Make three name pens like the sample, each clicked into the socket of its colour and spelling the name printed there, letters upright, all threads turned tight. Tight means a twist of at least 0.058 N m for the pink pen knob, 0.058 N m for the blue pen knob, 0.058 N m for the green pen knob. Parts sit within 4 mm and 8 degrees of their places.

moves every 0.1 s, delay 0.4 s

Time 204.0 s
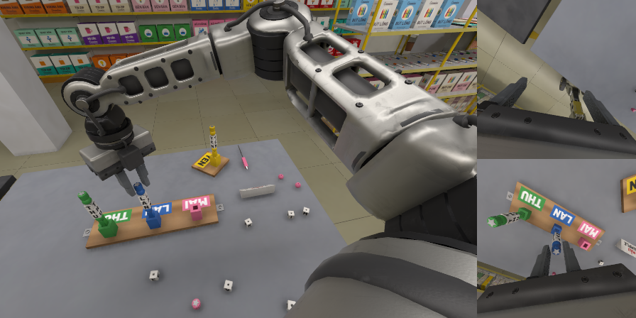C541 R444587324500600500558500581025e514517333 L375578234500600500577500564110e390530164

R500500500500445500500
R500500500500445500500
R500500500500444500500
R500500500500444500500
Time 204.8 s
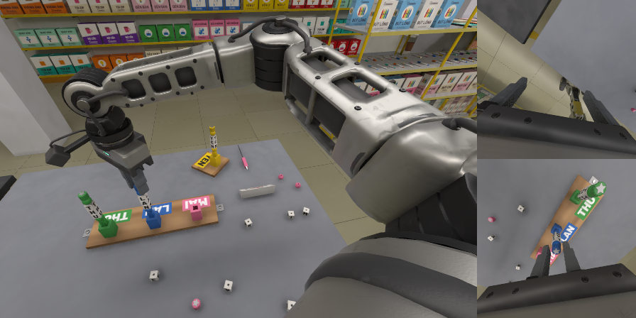C541 R444587324500600500410500543025e515522335 L375578234500600500577500564110e390530164

R500501500500445500500
R500500500500444500500
R500500500500444499500
R500500500500444500500
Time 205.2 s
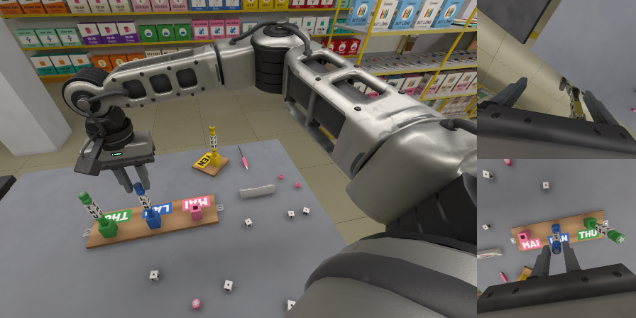C541 R444587324500600500404500472025e515523335 L375578234500600500577500564110e390530164

R500500500500457500500
R500500500500479500500
R500500500500494500500
hold
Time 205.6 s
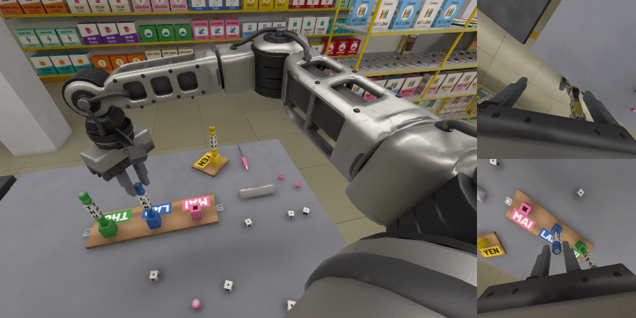C541 R444587324500600500464500407025e515525335 L375578234500600500577500564110e390530164

hold
R500500500500500500475
hold
hold
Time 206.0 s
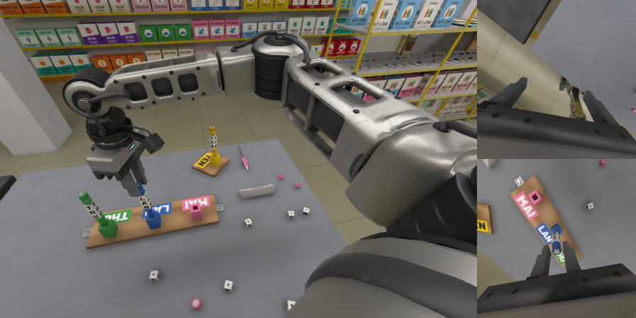C541 R444587324500600500493500400025e516526335 L375578234500600500577500564110e390530164

hold
R500500500500513500500e498495499
R500500500500535500500
R500500500500550500500
R500500501500555500500
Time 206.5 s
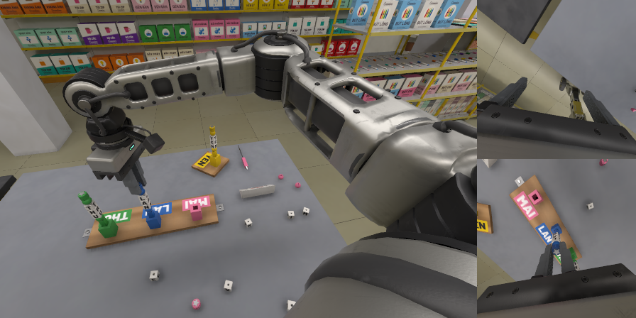C541 R444587324500600500493500400015e516526335 L375578234500600500577500564110e390530164

R500500501500555500500
R500500501500555500500
R500500501500556500500e499494499
R500500501500556500500
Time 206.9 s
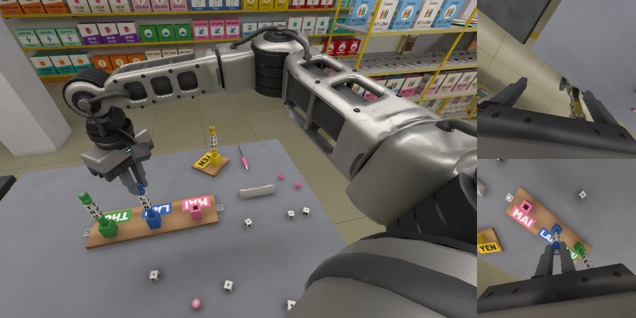C541 R444588324500600500452500412015e515525335 L375578234500600500577500564110e390530164

R500500500500556500500
R500500500500556500500
R500500501500556500500
R500500501500556500500e500495499
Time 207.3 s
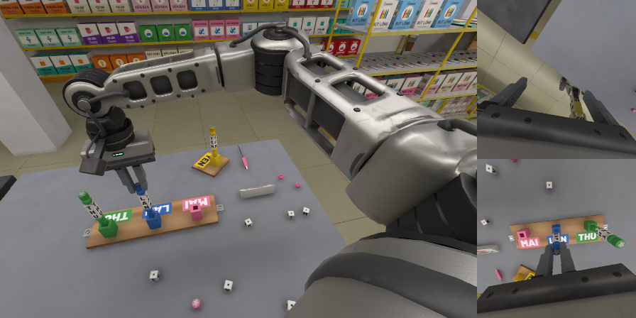C541 R444588324500600500403500475015e515524335 L375579235500600500577500564110e390530164

R500500501500556500500
R500500500500556500500
R500500500500555500500
R500500500500555500500e499492498
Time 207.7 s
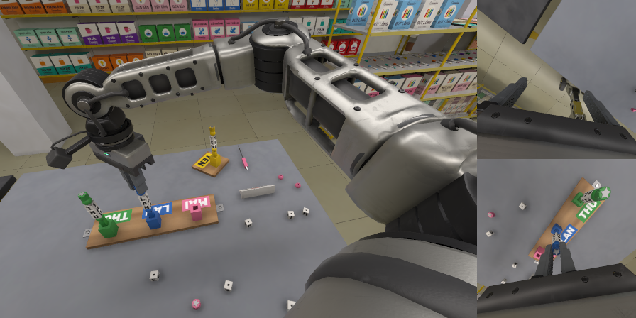C541 R444588324500600500416500554015e515522335 L375579234500600500577500564110e390530164

R500500500500556500500
R501500500500556500500
R501500500500556499500
R500500500500556499500
